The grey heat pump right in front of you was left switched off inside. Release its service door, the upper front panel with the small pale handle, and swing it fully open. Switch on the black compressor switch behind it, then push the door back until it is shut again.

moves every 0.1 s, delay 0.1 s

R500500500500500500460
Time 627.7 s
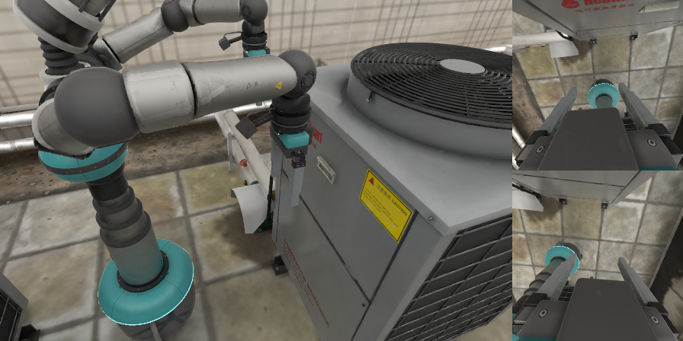C539 R512601360501600500533499406080e454539324 L496598455499600500533500406080e438548489

R502505502504502497460
R505512505510506493460
R507518506515510490460
R507522508518512488466
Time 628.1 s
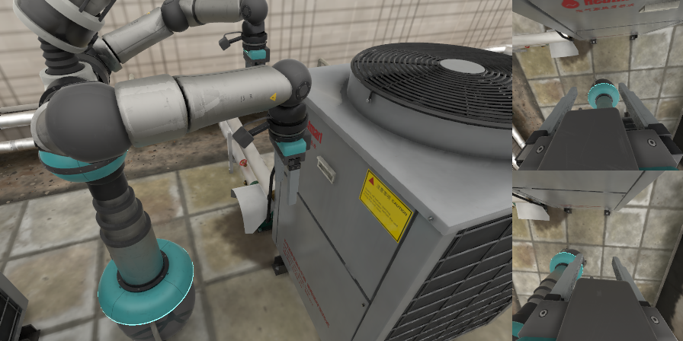C539 R513604361508599509528506404052e453542321 L496598455499600500533500406080e438548489

R506523509520513487500
R504522510520513487500
R503522511519514488500
R503521513519514488500
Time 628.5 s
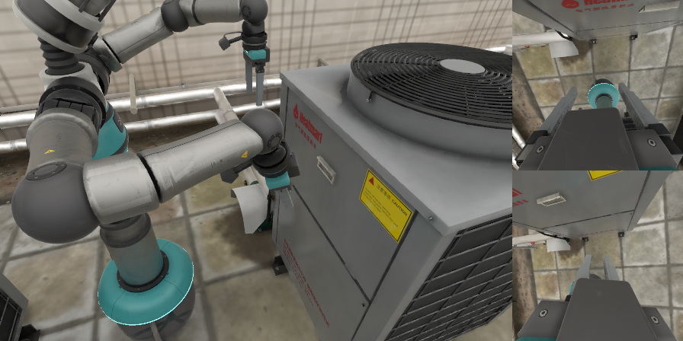C539 R516614365530589533513531406023e444559307 L496598455499600500533500406080e438548489

R504521515520514488500
R504520516520515488500
R505519518519516490500
R506518520519516491500
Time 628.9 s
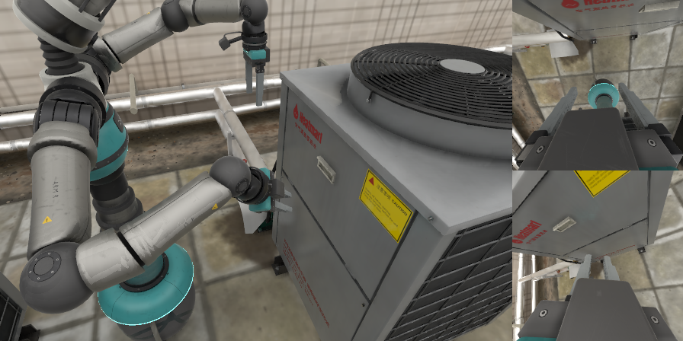C539 R517623372553570548501556417023e433590303 L496598455499600500534500406080e438548489

R508516524520516491500
R510515528521515491500
R514513533521514492500
R517512536522514493500
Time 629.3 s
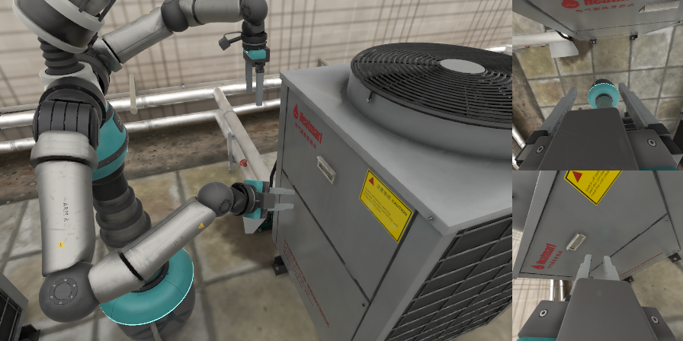C539 R521630383572546552493579439023e426611309 L496598455499600500534501406080e438548489

R521510540523514493500
R523509544522513493500
R526508547522512493500
R529508549523511493500
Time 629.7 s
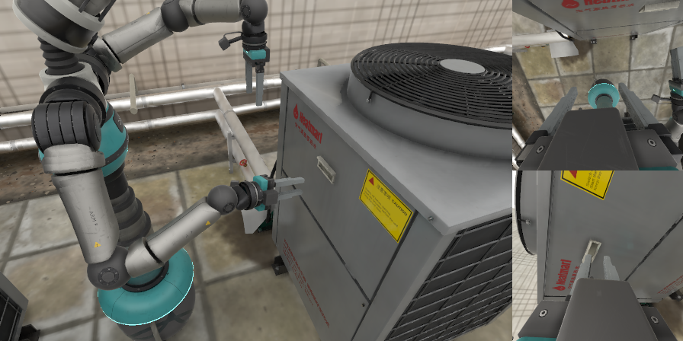C539 R531633401585521548493595470023e422637337 L496598455499600500533501406080e438548489

R527506545520509494500
R522505537516507495500
R514504522510505497500
R506503509
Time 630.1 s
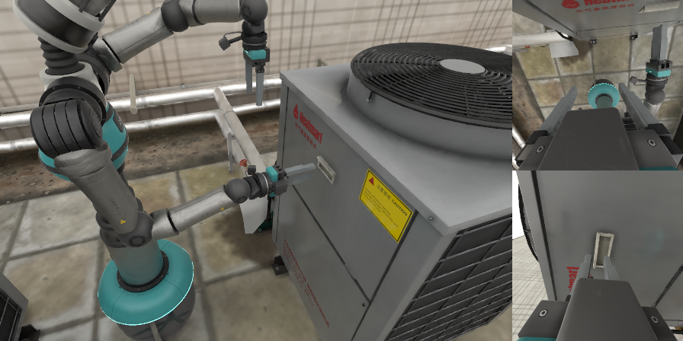C539 R541635419591501541500600499023e423645369 L496598455499600500533501406080e438548489

hold
hold
hold
R500500499
R503499500
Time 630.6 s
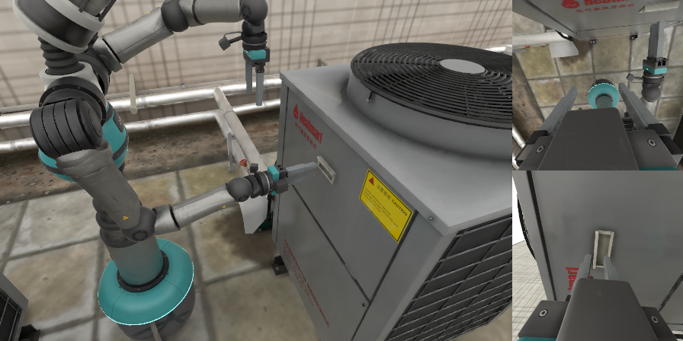C539 R542636420592500539500600500023e424645373 L496598455499600500534500406080e438548489

R513498504
R522497508
R523498509
R518499507
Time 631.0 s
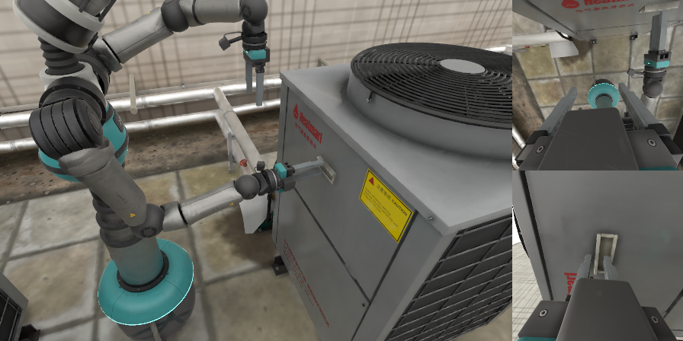C539 R549635422592500539500600500023e429644375 L496598455499600500533500406080e438548489

R510500504
hold
R500500500500500500477
R500500500
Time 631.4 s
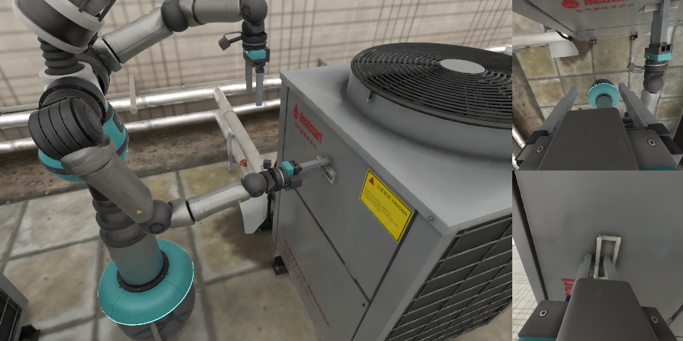C539 R552635423592500539500600500023e434642376 L496598455499600500533500406080e438548489

hold
hold
hold
R498501499
R496501499501500500500
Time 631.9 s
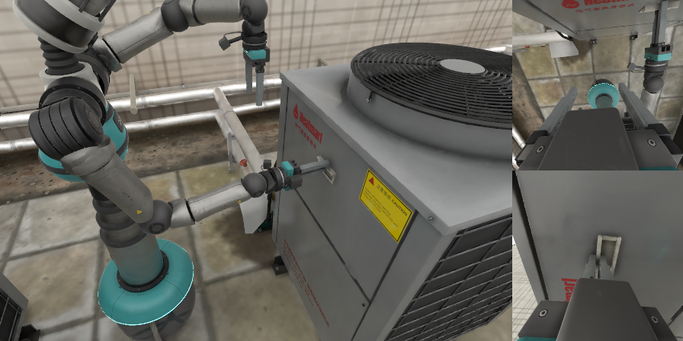C539 R552635423592500539500600500007e434642376 L496598455499600500534500406080e438548489

R493501498501500499500
R491501497501500499500
R488501496501500498500
R485502494501500498500
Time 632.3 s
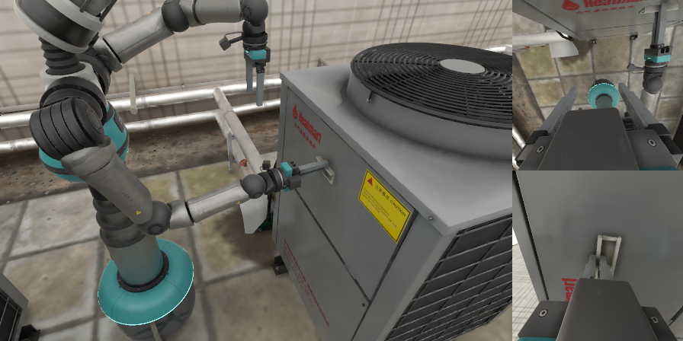C539 R551635423592498539502600500007e433642376 L496598455499600500534500406080e438548489

R481502493502500497500
R478503492502500496500
R475505491502500496500
R472506489502500496510
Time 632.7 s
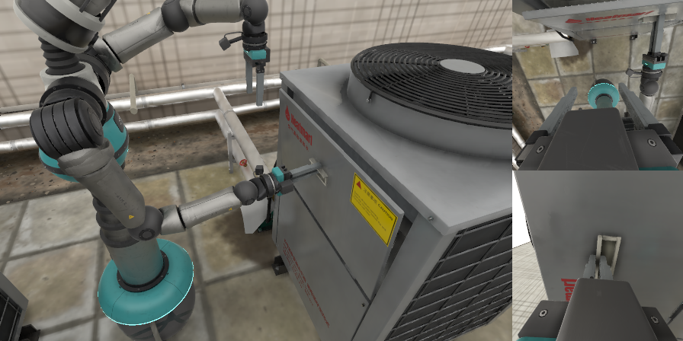C539 R545635421592490539510599503007e427644372 L496598455499600500533500406080e438548489

R477505491502500497509
R488503495
hold
R500501500499499501507
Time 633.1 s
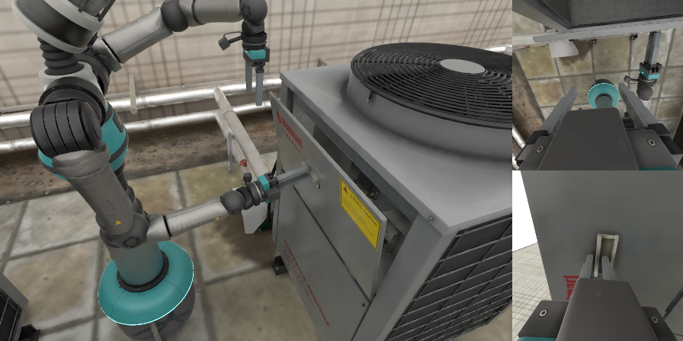C539 R536637418591483538516599506016e419646368 L495598455499600500533500406080e438548489

R493501495498500503500
R483502488497500507528
R481497479497500511500
R489489470496500514500
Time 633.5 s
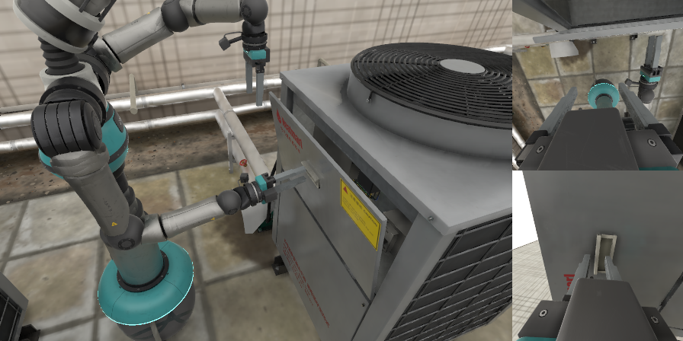C539 R533637415591489539510599503032e415646366 L496598455499600500533500406080e438548489

R498481464495500515500e502497477
R504476461495500515500e516495471
R506474460495501515500e526492469
R507473460494500515500e533488468
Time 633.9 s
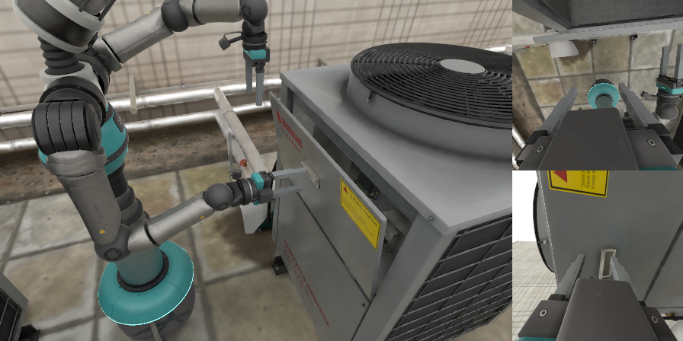C539 R531630401591511539489599497050e415645357 L496598455499600500534500406080e438548489

R507473459494500515500e538482466
R506474460495500515500e539477465
R506474460495500515500
R507473460494500516500
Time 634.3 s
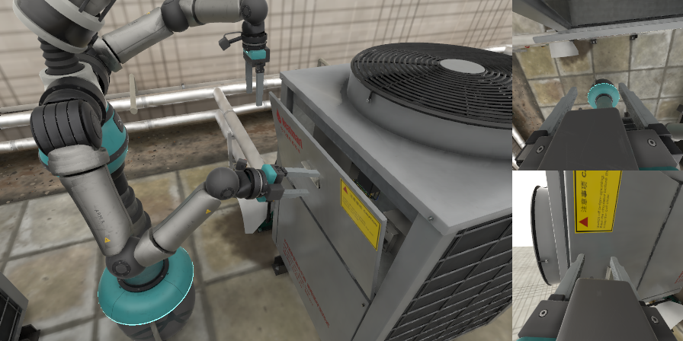C539 R533618383587534537468594489050e430638342 L496598455499600500533500406080e438548489

R511476462494500515500
R517480465495501514500
R524483469495501513500
R528486473495500511500
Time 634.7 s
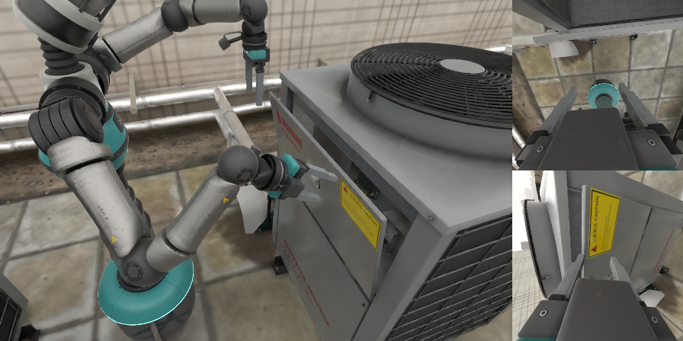C539 R538607367577555533448584482050e447623331 L496598455499600500534500406080e438548489

R530487475496500510500
R530488475496500510500
R522490481497500508500
R509495491
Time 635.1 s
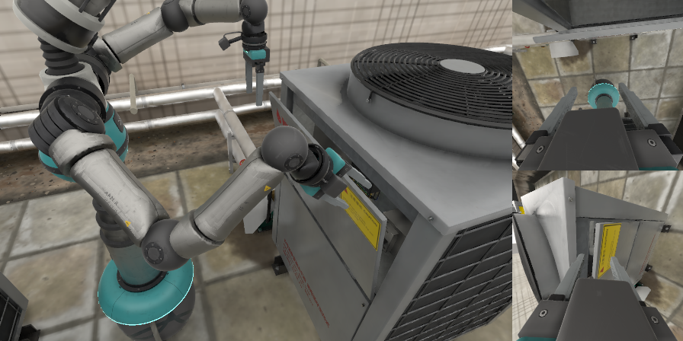C539 R551602355567569529435573477050e461606330 L496598455499600500533500406080e438548489

R502499499
hold
hold
hold
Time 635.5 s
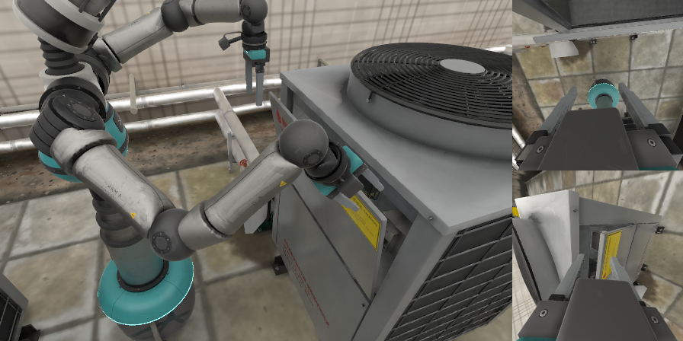C539 R553600353564571528433570477050e464602331 L496598455499600500534500406080e438548489

R506511502
R513523505
R516528506
R513525504500500500484
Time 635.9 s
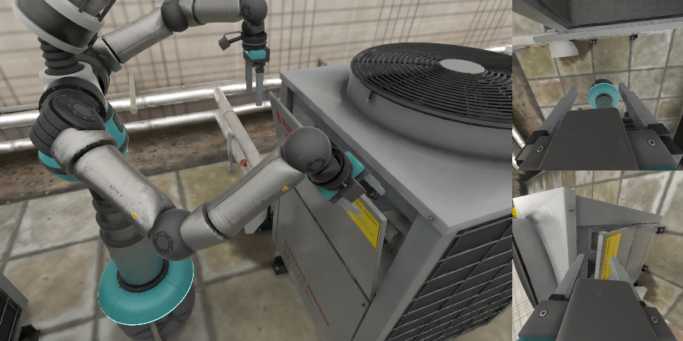C539 R556605354564571528433570477050e464604332 L496598455499600500533500406080e438548489

R501521500500500499500
R486517495501500498500
R471514489502500497500
R461518485502500498500
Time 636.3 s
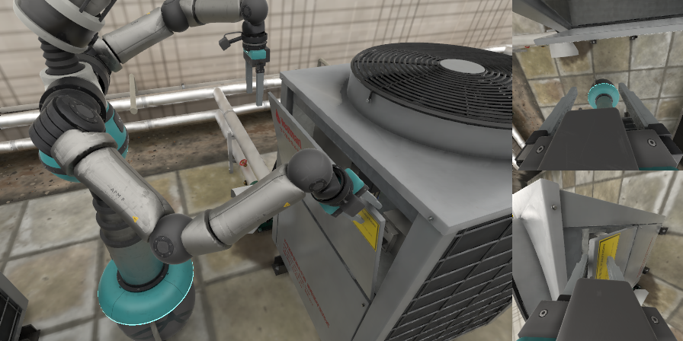C539 R557613354566569529434572477034e460609332 L496598455499600500533500406080e438548489

R456521484502500497500
R454523484502499497500
R455526484502499497500
R457527484502499497500
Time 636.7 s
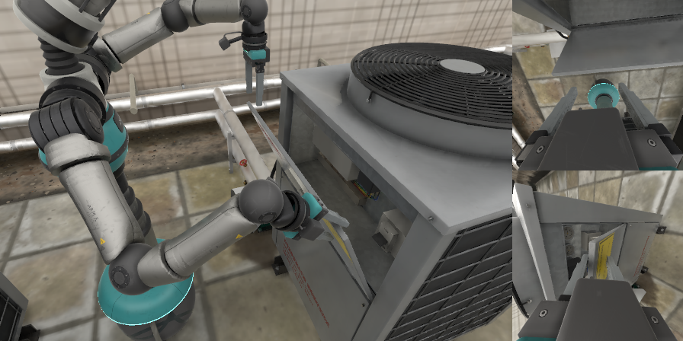C539 R539621348569565531438576479034e441620324 L495598455499600500534500406080e438548489

R458530485502499497500
R460532485502500496500
R463535486502500496500
R465537488502499496500
